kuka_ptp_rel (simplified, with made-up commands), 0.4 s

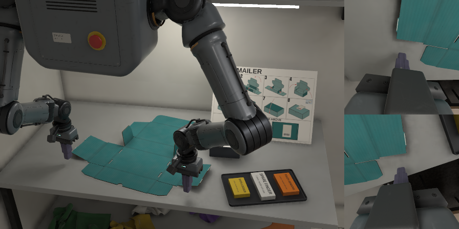R joints -26 35 -35 105 -21 -62 72, 146 -204 44, 0 0 -100, -12 -99 0, 0. L joints -32 2 11 101 -21 -69 5, 206 300 44, 0 -1 -100, -12 -99 1, 0. Torso joints 668. Base. Camera -948 -537 994, 82 28 -50, 31 -95 -3

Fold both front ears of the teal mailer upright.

R: PTP_REL {A1 4.53, A2 -4.11, A3 -7.49, A4 -2.64, A5 6.81, A6 -3.47, A7 -2.29}
R: GRIP(0.4)
L: PTP_REL {A1 -1.46, A2 3.53, A3 -12.03, A4 0.39, A5 10.34, A6 1.03, A7 2.42}
